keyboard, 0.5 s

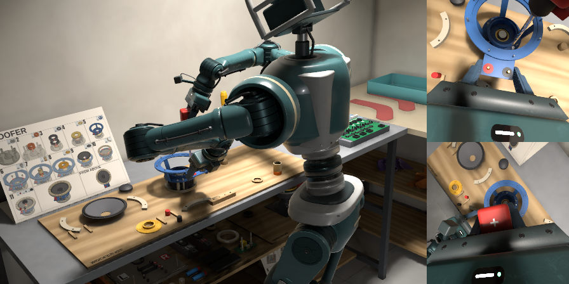R -126 539 1580, -48 87 -12, -24 0 97, 42. L -90 683 1510, -40 77 50, 78 0 63, 63. Base. Camera 776, -2 36 93, 100 6 0

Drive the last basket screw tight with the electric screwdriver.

R> d4 f6 w3 x10 L> x10
